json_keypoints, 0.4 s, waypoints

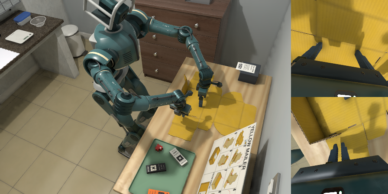R 485 -137 51, 5 24 -97, 99 -15 1, 11. L 557 52 15, 2 1 -100, 3 -100 -1, 105. Base. Camera 727 -926 1153, -34 57 -75, 90 43 -8
{"right": {"points": [479.7, -166.0, 167.5, 469.7, -134.8, 51.0, 500.5, -139.3, 51.3]}, "left": {"points": [554.7, 50.6, 135.3, 559.2, -10.5, 14.6, 555.6, 114.4, 16.0]}, "base": [0.0, 0.0, 0.000]}

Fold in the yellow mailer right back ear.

{"right": {"points": [513.9, -161.5, 178.5, 496.2, -128.9, 59.8, 550.1, -165.2, 59.6]}, "left": {"points": [550.6, 46.9, 120.2, 551.7, -8.1, -3.4, 550.4, 116.7, 4.3]}, "base": [0.1, 0.0, 0.000]}
